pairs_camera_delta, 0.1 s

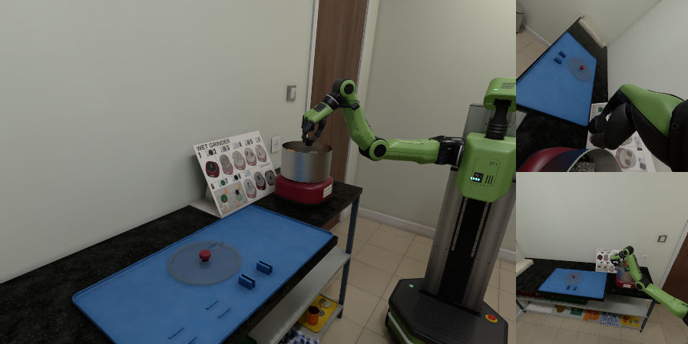R 194 -125 1177, -21 83 52, -83 13 -54, 21, tips 15 21 124, 15 70 125, 6 45 63, -10 43 56. Base. Camera 569, 3 -95 -33

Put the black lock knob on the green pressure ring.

position x=+1 y=-1 z=+0 rotation rx=-0.2 ry=-0.2 rz=+0.1 grip=-15 thumb thumb_x=+1 thumb_y=+12 thumb_z=-3 index index_x=+2 index_y=-12 index_z=-3 middle middle_x=+0 middle_y=-1 middle_z=+1 ring ring_x=+0 ring_y=+0 ring_z=+0 | base forward=-19 left=+1 turn_left=-5.7
